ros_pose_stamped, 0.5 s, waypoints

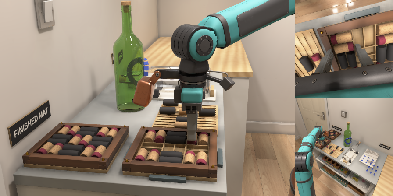R 556 620 47, 0 0 -100, -22 98 0, 57. Camera 338 1398 405, 38 -87 -32, -92 -39 -3
pose: {position: {x: 0.5564, y: 0.6203, z: 0.0471}, orientation: {x: 0.108, y: -0.994, z: 0.000, w: 0.001}}
gripper: {position: 0.0570}

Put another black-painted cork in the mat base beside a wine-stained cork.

pose: {position: {x: 0.6138, y: 0.5225, z: 0.0679}, orientation: {x: 0.397, y: -0.918, z: -0.002, w: -0.001}}
